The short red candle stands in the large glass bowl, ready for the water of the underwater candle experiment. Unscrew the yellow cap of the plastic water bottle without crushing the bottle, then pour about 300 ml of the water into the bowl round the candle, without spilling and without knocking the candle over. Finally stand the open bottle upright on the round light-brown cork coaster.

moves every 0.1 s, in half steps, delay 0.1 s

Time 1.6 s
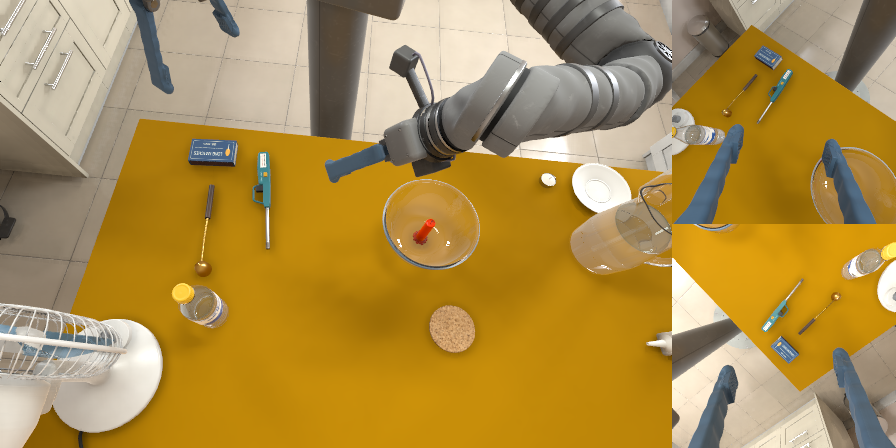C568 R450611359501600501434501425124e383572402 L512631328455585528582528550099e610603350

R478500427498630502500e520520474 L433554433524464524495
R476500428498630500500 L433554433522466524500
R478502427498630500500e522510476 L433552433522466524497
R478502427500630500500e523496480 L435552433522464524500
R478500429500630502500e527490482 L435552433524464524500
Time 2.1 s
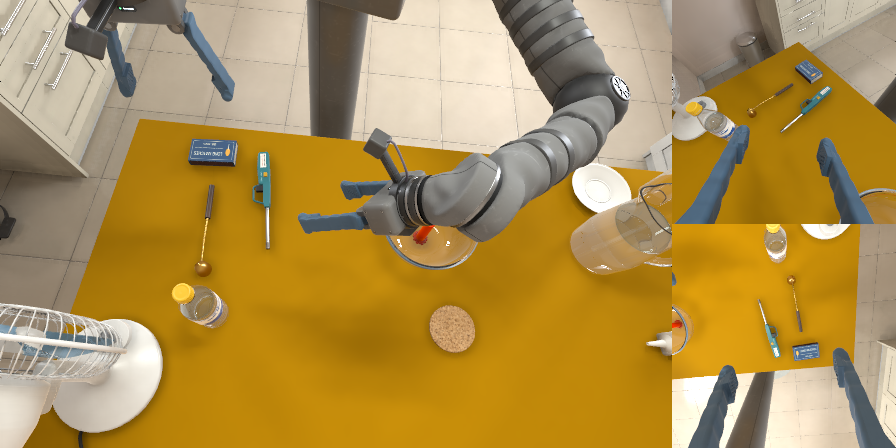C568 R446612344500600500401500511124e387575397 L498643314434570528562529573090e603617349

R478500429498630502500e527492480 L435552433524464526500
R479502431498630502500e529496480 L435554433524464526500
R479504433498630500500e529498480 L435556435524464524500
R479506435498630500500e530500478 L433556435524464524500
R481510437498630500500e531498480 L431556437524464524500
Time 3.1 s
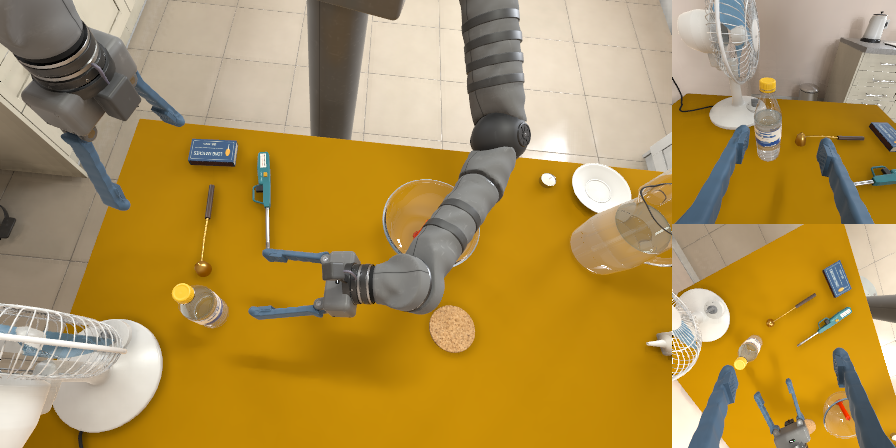C568 R438616318500600501545499590124e400575388 L470667288406534507510508599090e579644352

R495532484498616502500e502526494 L436560471515476515500
R497530492498600500500 L442556482509484509500
R500520498500572500500 L457540491
R500510500500540500500
L492508497
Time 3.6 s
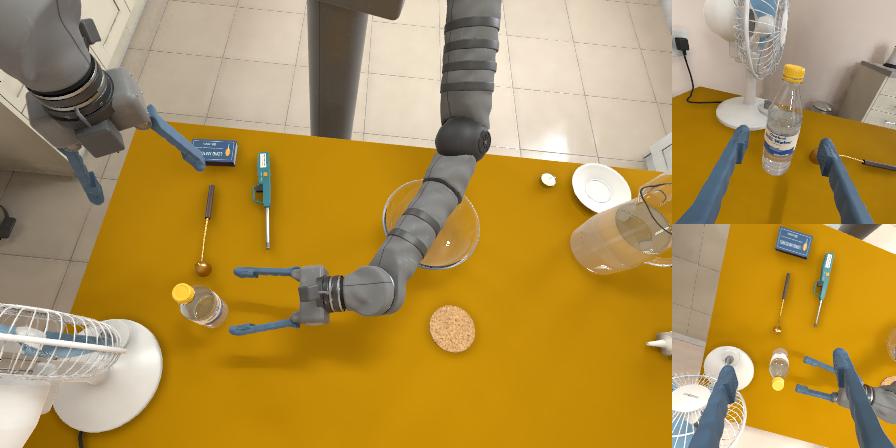C568 R437622315500600500593500536124e401580386 L458678283403526497497500600090e565651355

hold
hold
hold
L480510500
L458522499
L434534499
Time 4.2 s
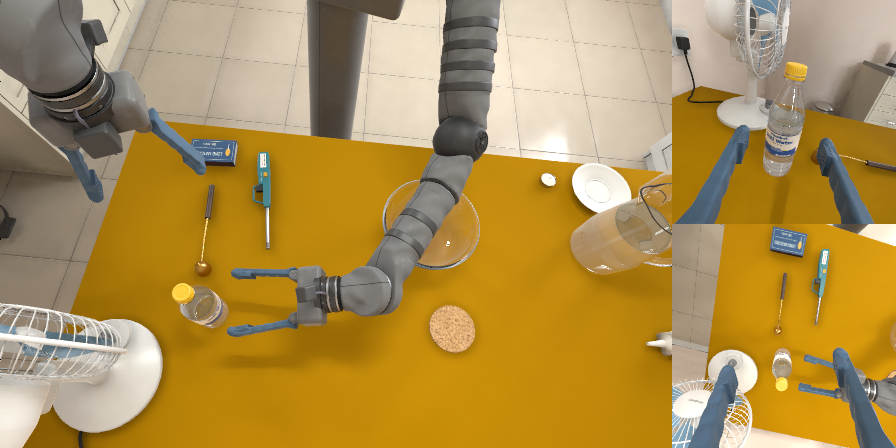C568 R437622315500600500594500533124e401581386 L457679283403526497497500600090e563652355

L423540496500500500493
L425542496
L431538495500500500490
L446530498
L458522499500498498500
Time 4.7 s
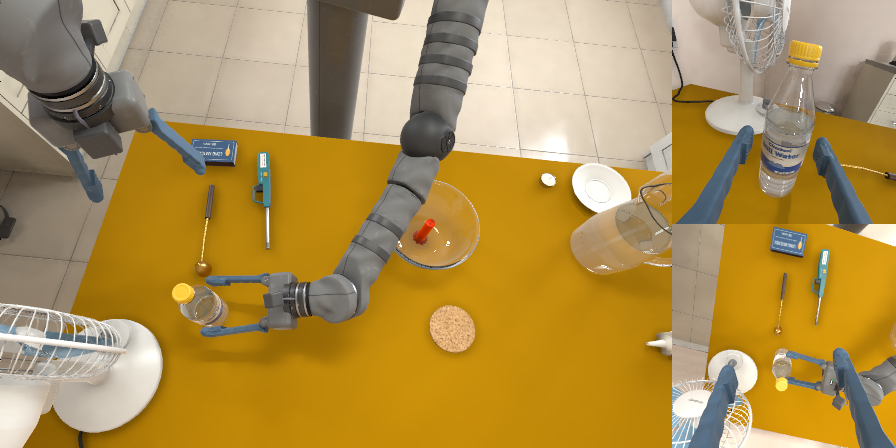C568 R437622315500600500594500533124e401581386 L442688282403525497497500600080e541645354

L476514500
L488506499
L496502498
L500500498500500500496
hold
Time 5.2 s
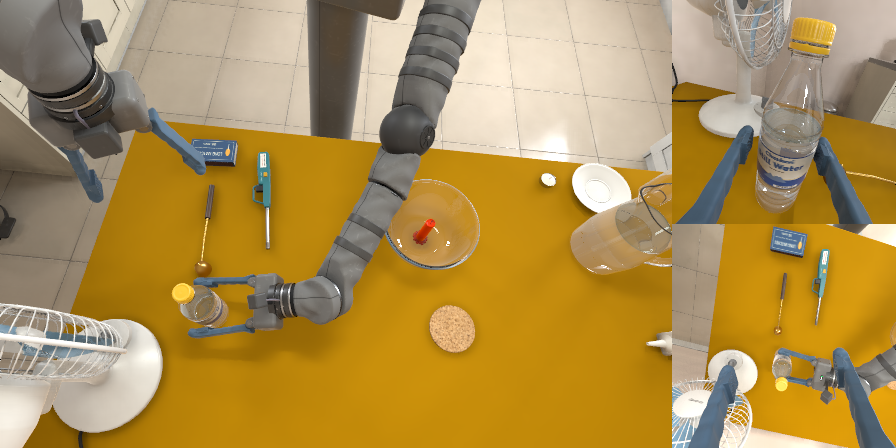C568 R437622315500600500594500533124e401581386 L437690282403526497496500600080e536643353

L500500500
hold
L500500500500500500478
hold
hold
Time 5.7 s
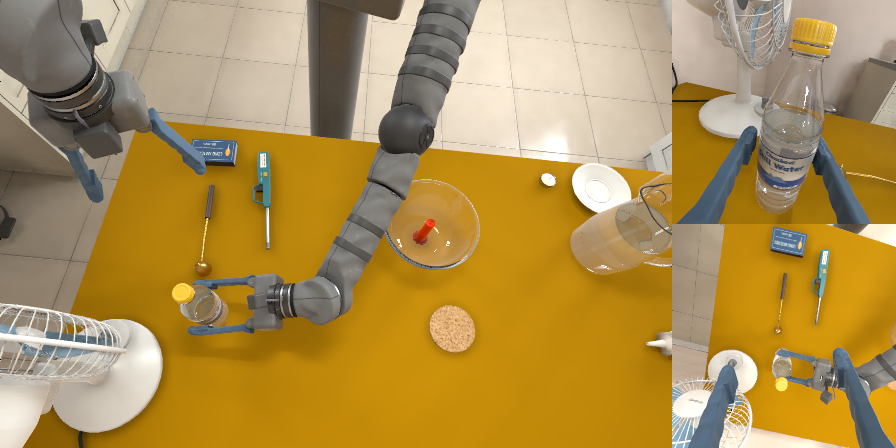C568 R437622315500600500594500533124e401581386 L437690282403526497497500600061e536643353

hold
hold
hold
R514510495500500500486 L502478504500502500500
R529520490500500500463 L507454511500506500500
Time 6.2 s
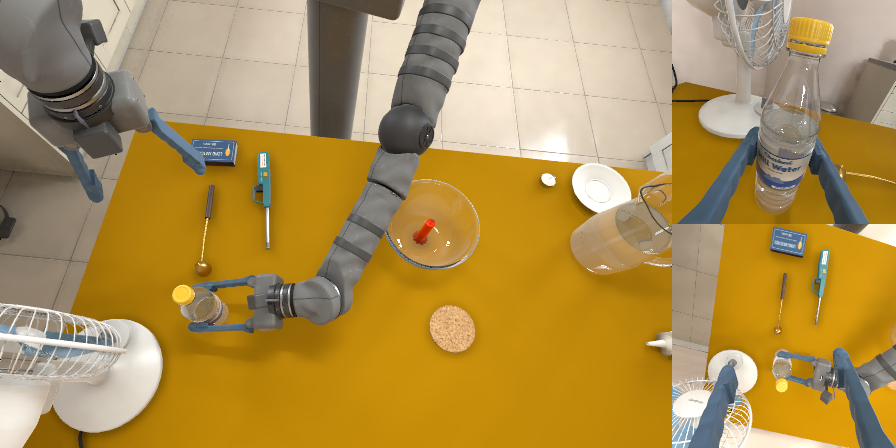C568 R437622315500600500594500533124e401581386 L437690282403526497497500600058e536643353

R549532484 L512424529500514500500
R561538481500500500460 L520412549500524500500
R567546479500500500460 L530422574500530502500
R565552479500500500460 L541444591500534502500e574520502
R551554484498500500474 L546470605500534502500
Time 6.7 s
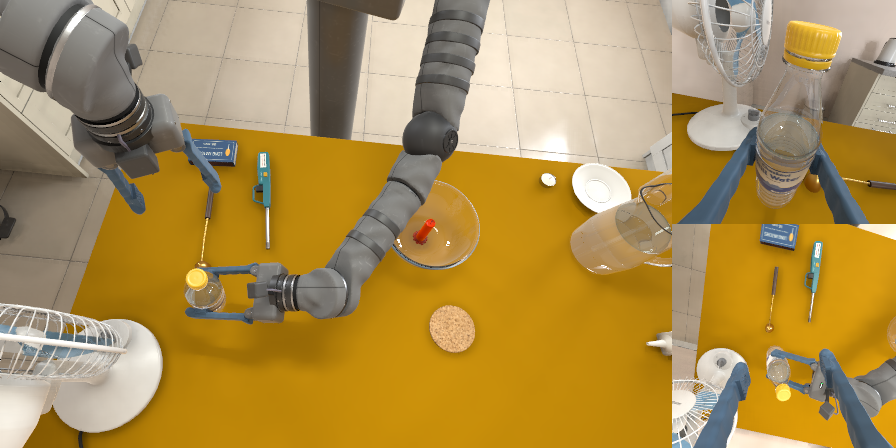C568 R447628312500600501594500533083e408585382 L440677288404526507507500600056e549646352

R533554489 L546484603500532502500
R518550495 L541494591500528500500
R508544497 L534496572500524500500
R502536500 L522496544
R500526500
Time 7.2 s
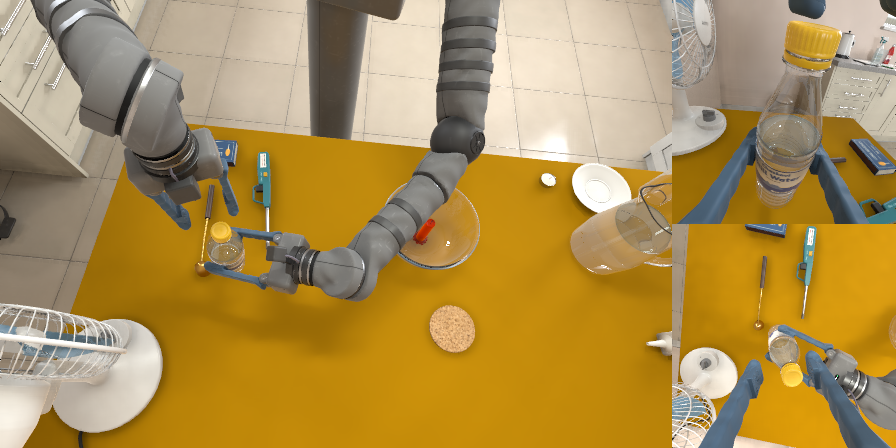C568 R454639309500600500594500533057e412592379 L449673308407527526527500596056e563651355

R498516500
R498510498500500500500 L498494502500502502500
hold
hold
hold
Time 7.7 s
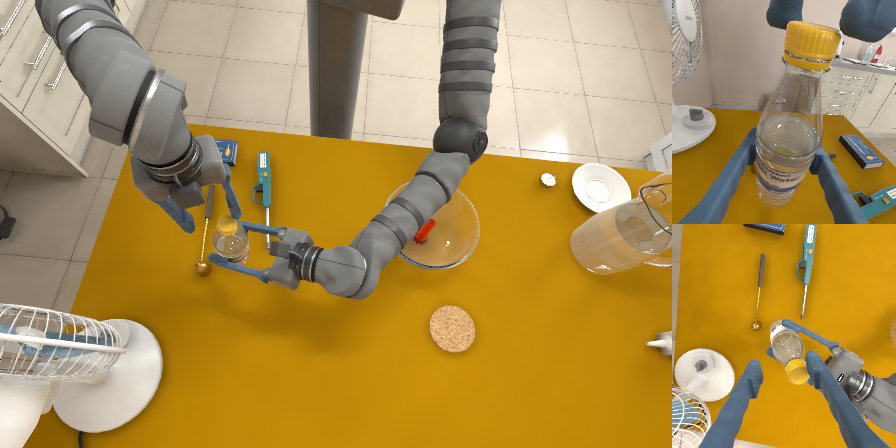C568 R454642310501600500594499533057e412594380 L450674311408526530531499595056e564651355

R496490500
R496474500
R496462500 L500494500496500494500
R500462500 L500502502495500488500
R502474500 L496502502495500484500
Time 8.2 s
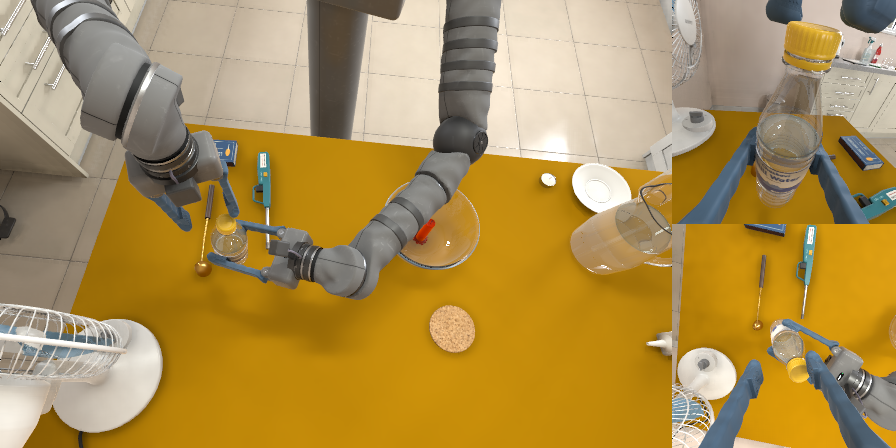C568 R454639309500600500594500533057e412592380 L450673311408527530531500595056e564651355

R500486500 L496502502494500480500
L496500502493500483500
L498498502495500484500
hold
L500498500
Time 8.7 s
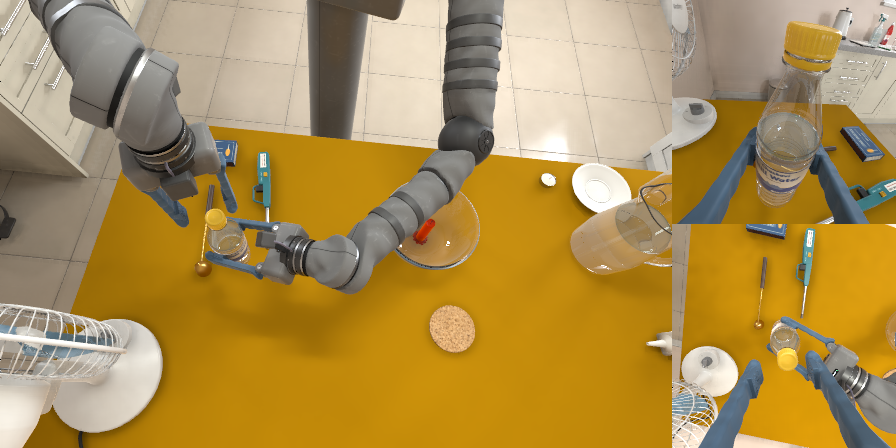C568 R454636310500600500594500533057e412589379 L449673312413540529531500595056e565647352

hold
hold
R500508500 L500500500498500498495
R500518500
R502530500
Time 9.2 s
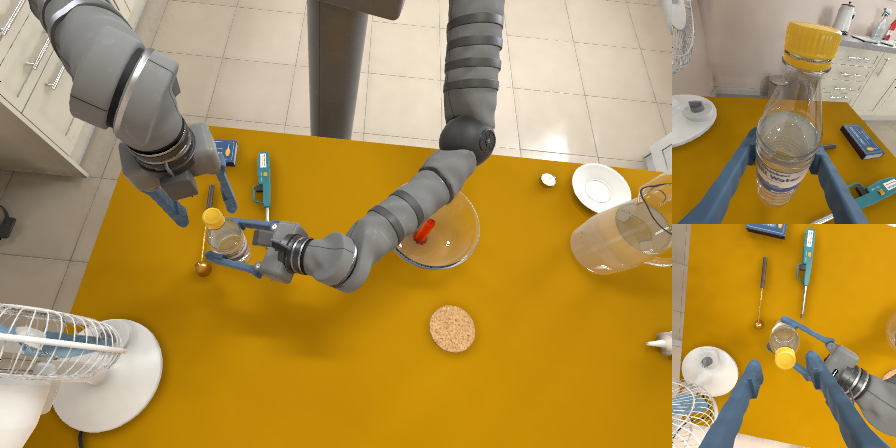C568 R454636309500600500594500533057e412589379 L449673312413541529531500595056e565647352

R502534500 L500498500500500498500
R502530500
R500524500
R500516500
hold
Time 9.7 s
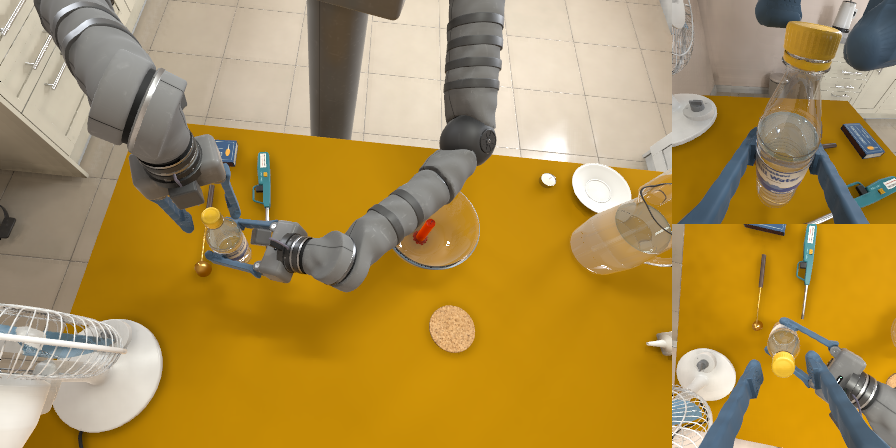C568 R454642309500600500594500533057e412594380 L449673312414542528531500595055e565646352

hold
hold
R500500500500500500486
hold
hold
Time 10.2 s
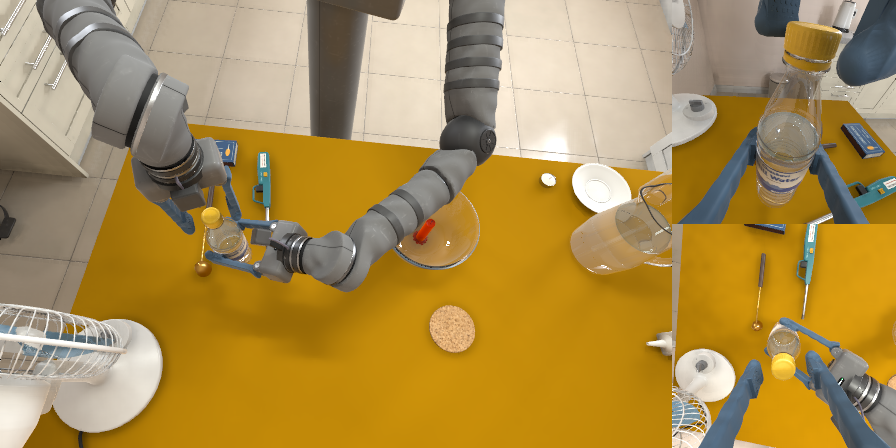C568 R454643309500600500594500533057e412594380 L449673312414542528531500595055e565646352

hold
hold
hold
R498500500500500500476
hold
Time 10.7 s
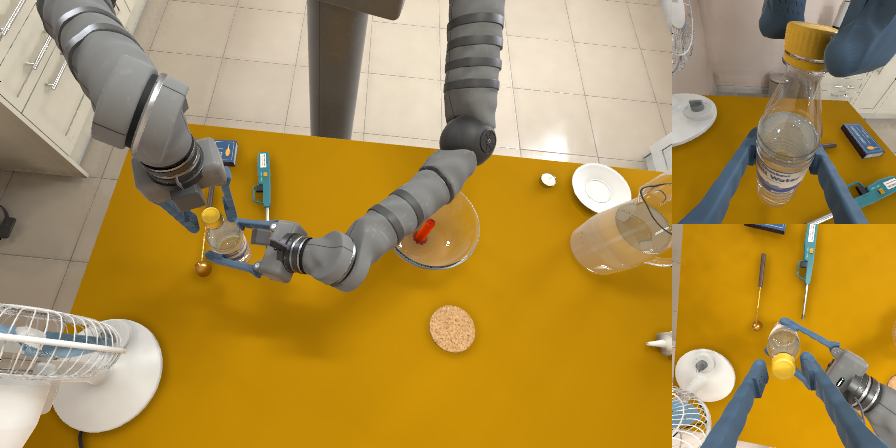C568 R454643309500600500594500533043e412594380 L449673312414542528531500595055e565646352

hold
hold
R500498500500498500500
R500498500500484500500
R500498500500468500500
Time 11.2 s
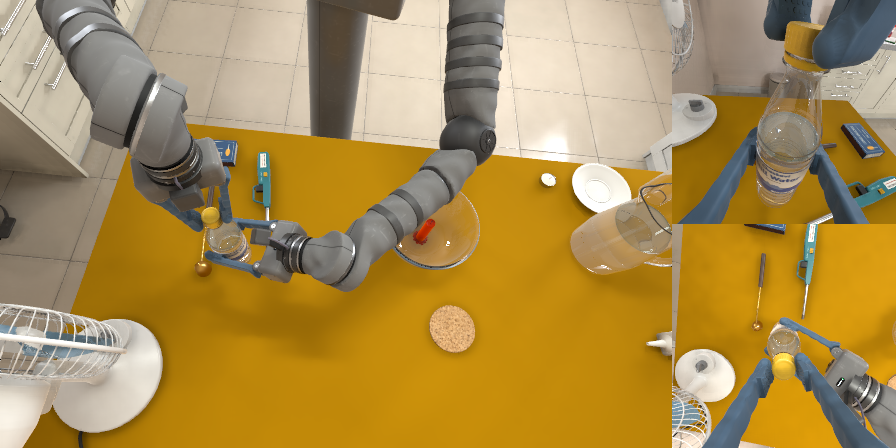C568 R454643309500600500594500533029e412594380 L449673312414542528531500595055e565646352

R500500502500442500500
R502498502500416500500
R500498500500392502500
R500498500500374502500e500480500
R500498500500364502500
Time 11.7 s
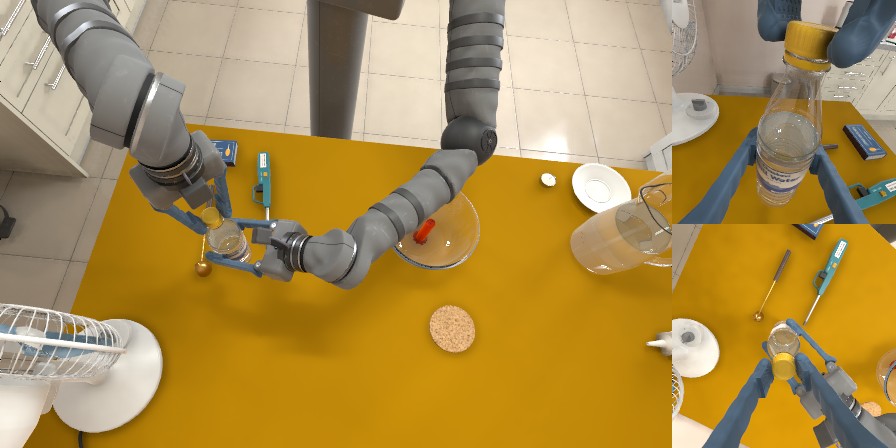C568 R454643309501600500572500569029e411592380 L449673311413542527530500596055e566647352

R498498500500362500500
R500498500498362502500
R498498500498362502500
R500498500498360502500
R500498498498360500500
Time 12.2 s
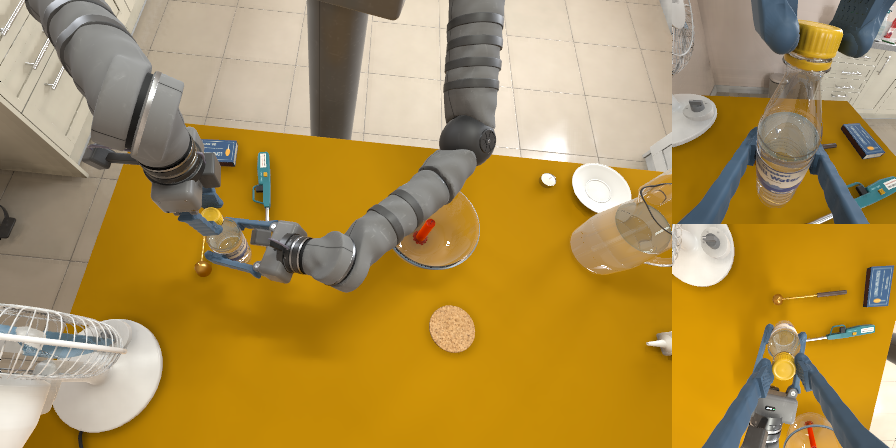C568 R454643310501600501481500598029e411587380 L449673311414542528531500595055e565646352

R500498498498360500500
R498498498498362500500
R500498498496362500500
R500498498496362500500e496488502
R500498498496360500500
